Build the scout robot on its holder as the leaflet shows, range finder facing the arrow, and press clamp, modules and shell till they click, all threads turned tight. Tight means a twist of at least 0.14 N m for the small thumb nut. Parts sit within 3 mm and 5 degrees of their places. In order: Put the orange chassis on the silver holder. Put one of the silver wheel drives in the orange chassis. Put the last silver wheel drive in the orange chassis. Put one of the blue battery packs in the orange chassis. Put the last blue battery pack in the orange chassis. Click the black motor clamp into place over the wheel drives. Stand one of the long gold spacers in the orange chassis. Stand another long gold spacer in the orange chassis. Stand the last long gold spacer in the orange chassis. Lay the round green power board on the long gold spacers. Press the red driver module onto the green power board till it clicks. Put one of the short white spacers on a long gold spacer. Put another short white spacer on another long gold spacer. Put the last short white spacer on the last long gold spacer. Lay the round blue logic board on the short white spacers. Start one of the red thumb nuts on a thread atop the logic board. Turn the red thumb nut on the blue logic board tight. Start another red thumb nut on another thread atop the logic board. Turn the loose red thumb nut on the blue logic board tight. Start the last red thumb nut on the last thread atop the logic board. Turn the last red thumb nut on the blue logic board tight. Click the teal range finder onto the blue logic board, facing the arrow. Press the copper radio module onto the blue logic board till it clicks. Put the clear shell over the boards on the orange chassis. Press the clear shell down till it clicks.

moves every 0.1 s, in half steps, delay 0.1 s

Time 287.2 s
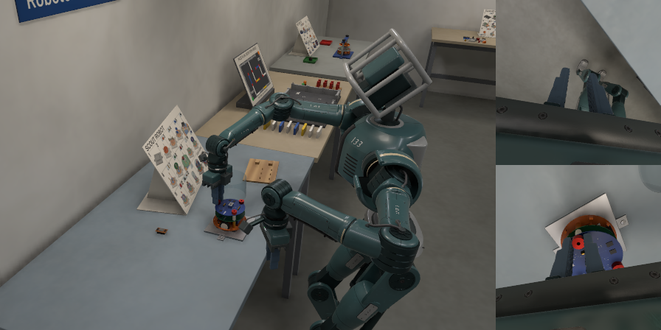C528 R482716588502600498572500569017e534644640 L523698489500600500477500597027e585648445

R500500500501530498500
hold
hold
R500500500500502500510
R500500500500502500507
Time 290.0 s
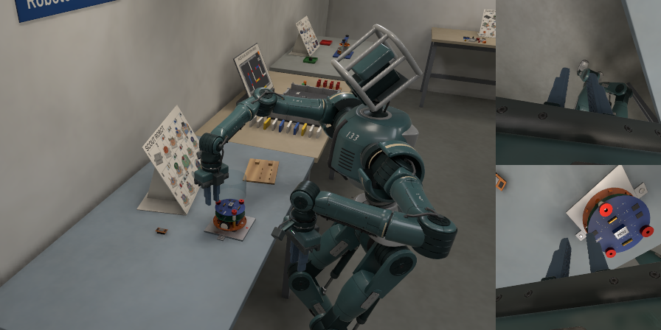C528 R478707572503600499568499573024e513639636 L544698487500600500452500587027e618649464

B510467561
B509470555
B508474548
B506479539
B504485529
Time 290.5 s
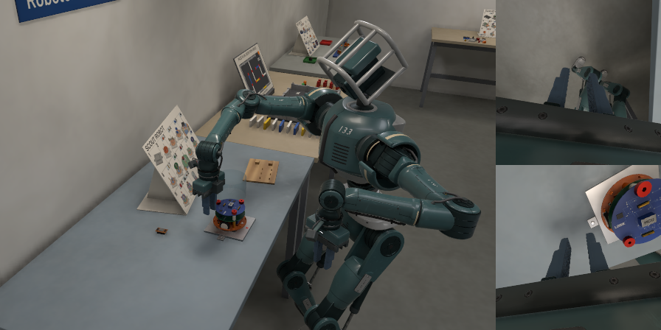C528 R478707560503600499552499585024e500639629 L559698490500600499435500576027e635649480

B502492516
hold
hold
hold
hold
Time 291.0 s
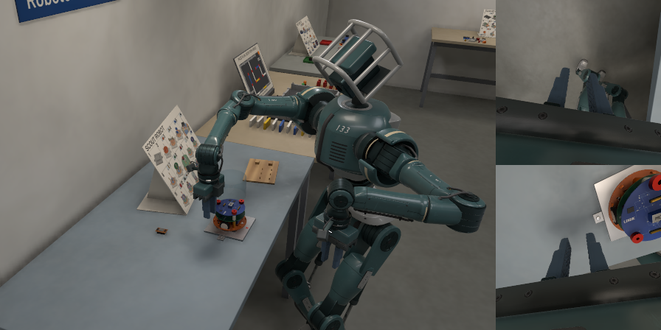C528 R478707557503600500549499587024e498639628 L562698490500600500432500573027e637649483

R496502527
R494502554500498500500
R491504584500496500500
R492506601
R491506610500496500500
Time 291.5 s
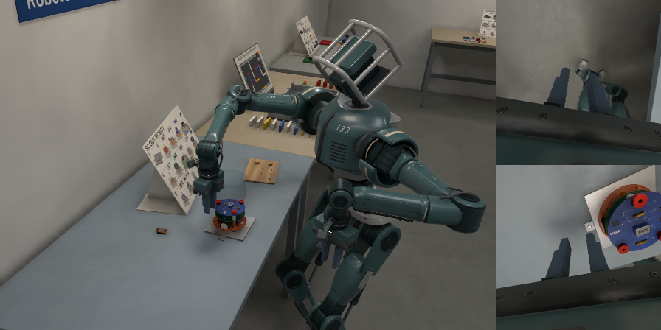C528 R477708569502600500547499588024e494636644 L562698490500600500432500573027e637649483

R490504611
R490504611501496498500
R491506613501496498500
R491506613500496500500
R490506611502496501500
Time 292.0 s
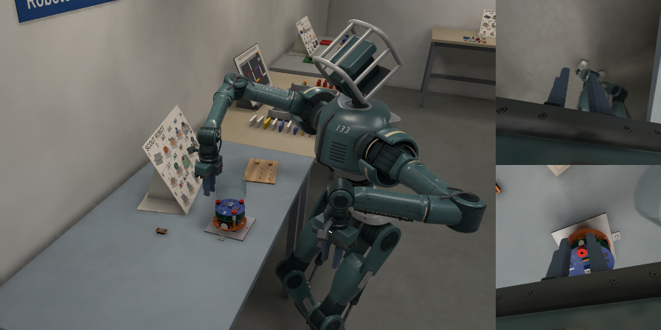C528 R474709599502600499544500590024e493635672 L562698490500600500432500573027e637649483

R492506611503496499500e521502594
R494504612501496498500e528502594
R495506610500496500500
R495506610502496501500
R497506611503496499500
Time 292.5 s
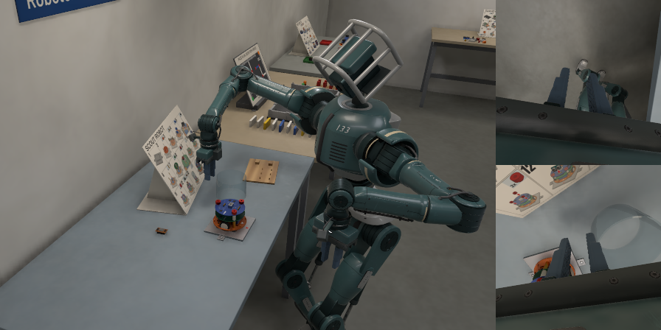C528 R473711628501600499541500591024e501637698 L562698490500600500432500573027e637648483

R500506611501496498500e552538591
R498506613
R498506613502496501500
R500504611
R500504611502496501500
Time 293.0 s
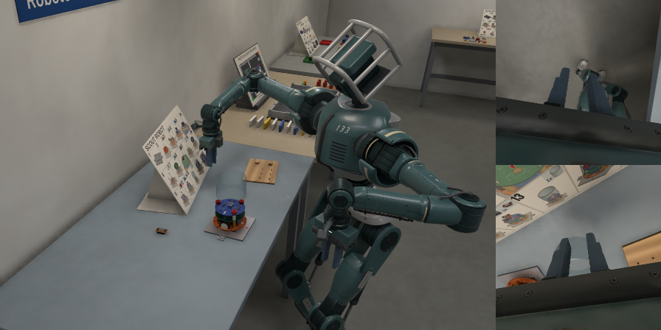C528 R472712657501600499538500593024e517647720 L562698490500600500432500573027e637649483

R501506612501496498500
R501506612501496498500
R498506613
R500506611502496501500
R500506611502496501500
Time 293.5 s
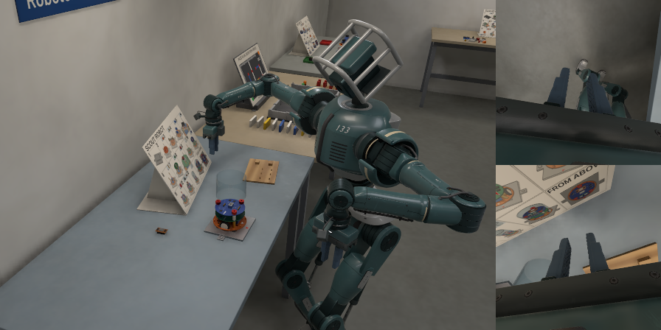C528 R472714687501600499535500594024e534656731 L562698490500600500432500573027e637649483

R500506611500496500500e546532517
R492506611500496500500e535526512
R481506606502496501500e518516505
R456506593503496499500
R431506574502496501500
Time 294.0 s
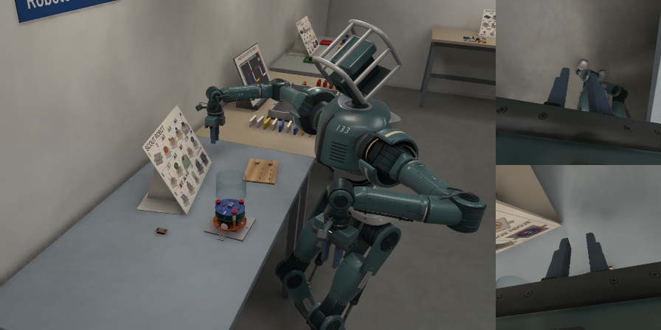C528 R469715715501600499531500595024e541660734 L562698490500600500432500573027e637648483

R405506547502494501500
R393504522
R389502507502496501500
R395504501503496502500
R420516496
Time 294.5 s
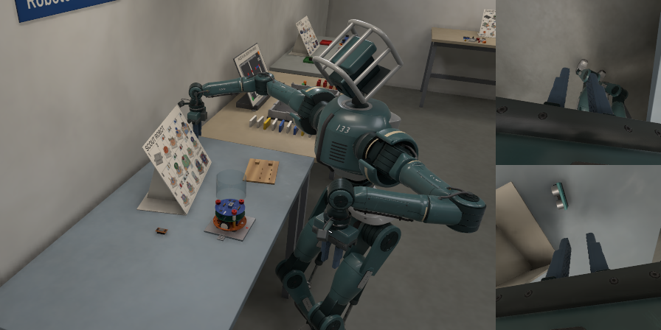C528 R445716724501600499528500596024e515649719 L562698490500600499432500573027e637648483

R447528493501498503500
R473524496
R489510498
hold
hold
